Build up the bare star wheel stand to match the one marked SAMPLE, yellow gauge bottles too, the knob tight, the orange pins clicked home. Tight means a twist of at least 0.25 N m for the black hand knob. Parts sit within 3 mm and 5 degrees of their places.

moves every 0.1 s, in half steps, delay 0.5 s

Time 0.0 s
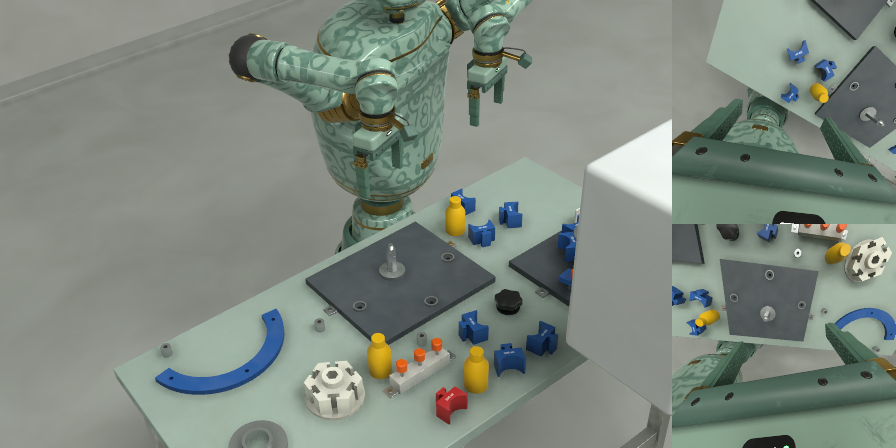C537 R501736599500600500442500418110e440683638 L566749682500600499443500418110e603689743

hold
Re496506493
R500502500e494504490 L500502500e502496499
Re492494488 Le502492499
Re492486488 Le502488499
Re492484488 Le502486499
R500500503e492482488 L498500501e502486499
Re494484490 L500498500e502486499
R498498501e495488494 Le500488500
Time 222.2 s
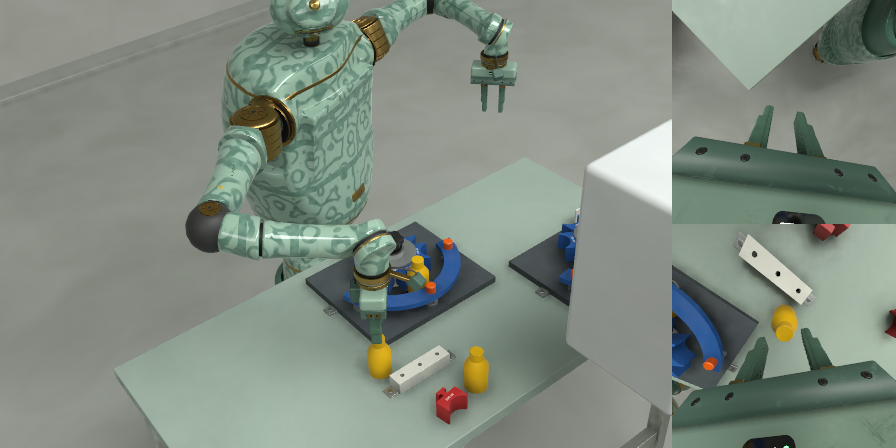C537 R494790546500600500492500400047e423724553 L577779737500600500404500526030e541722800

R500510500
R500504500500500500460
R500502500500500500460
R498500501500500500460
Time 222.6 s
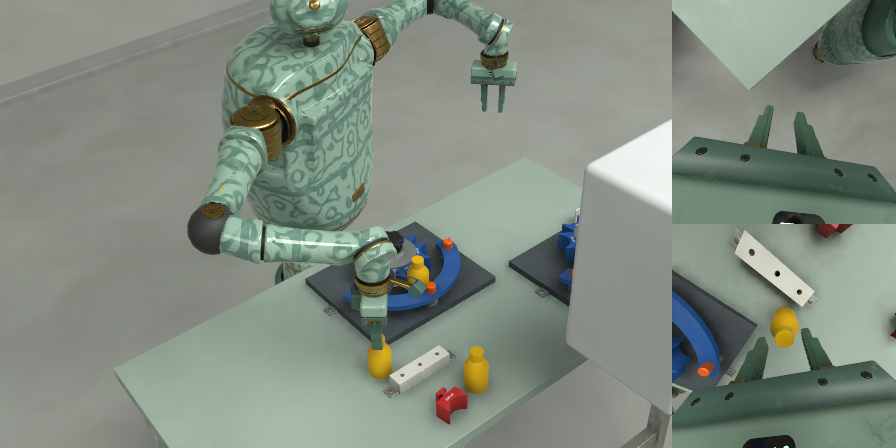C537 R494794546500600500492500400047e424725553 L577779737500600500404500526030e541722800

hold
hold
hold
R500498500500500500468
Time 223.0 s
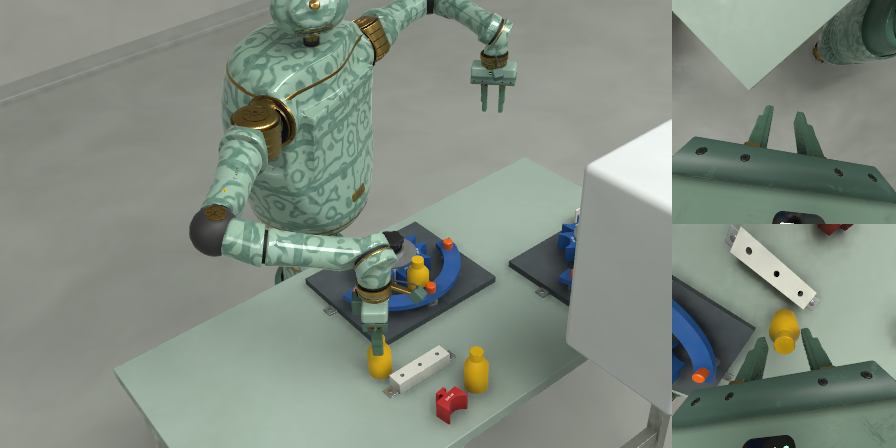C537 R494797546500600500492500400047e424726552 L577779737500600500404500526030e541722800

hold
hold
R500492500
R500480500
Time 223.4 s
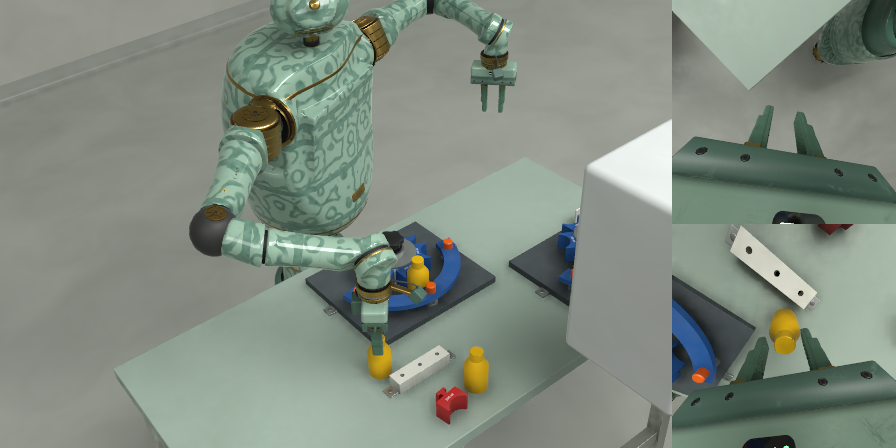C537 R494797546500600500492500400026e424726553 L577779737500600500404500526030e541722800

R498456501
R502430509
R512410529
R524402556
R536400585e540462494
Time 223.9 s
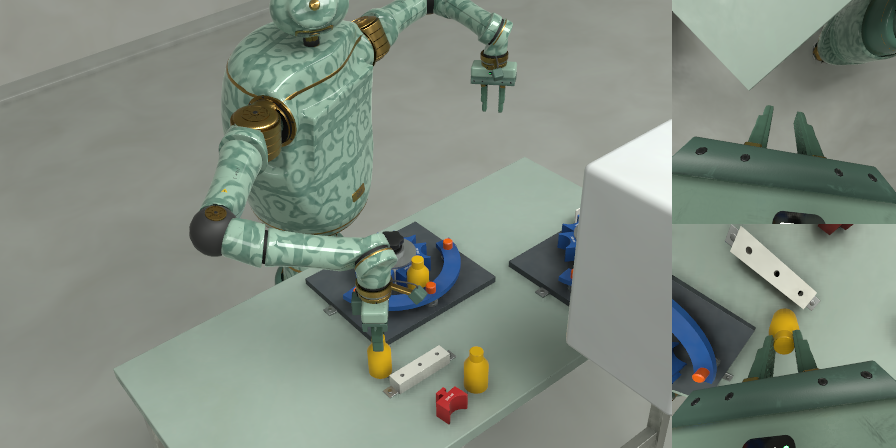C537 R494796546500600500492500400025e424726553 L577779737500600500404500526030e541722800

R546406606
R550422616
R551444620
R551470620
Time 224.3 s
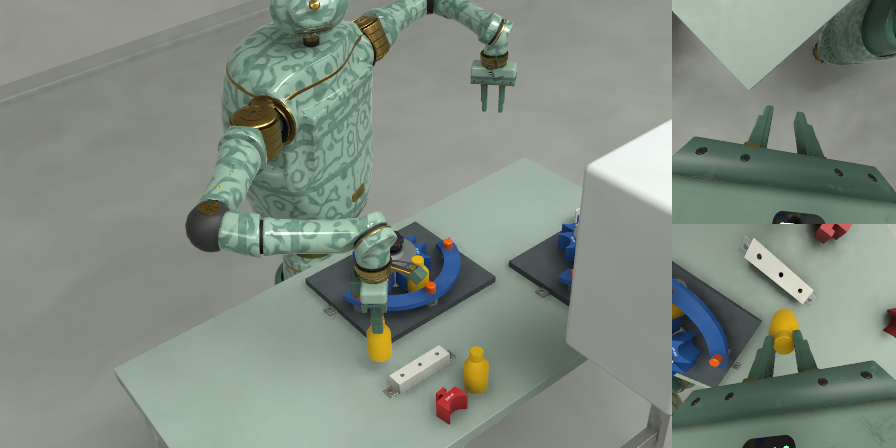C537 R495781550500600500492500400025e424722552 L577779737500600500404500526030e541722800

R551490620
R549500621
R549506621
R549524619
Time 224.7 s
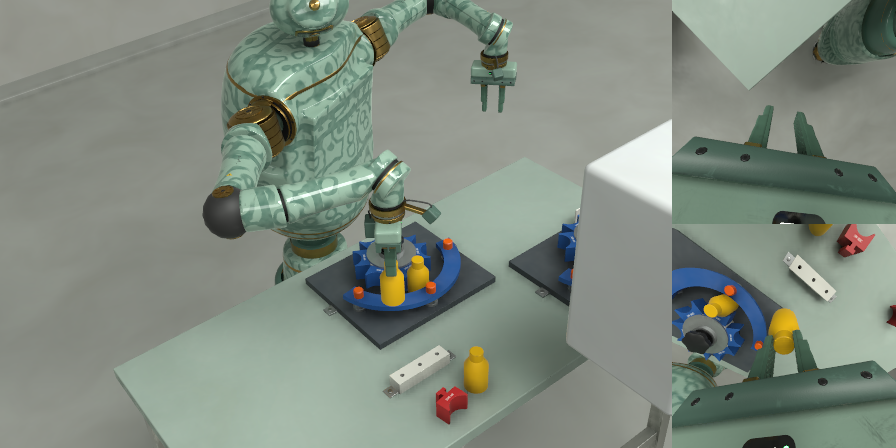C537 R505764572500600500492500400025e439713552 L577779737500600500404500526030e541722799

R547546616
R538562594
R526568567
R513552536
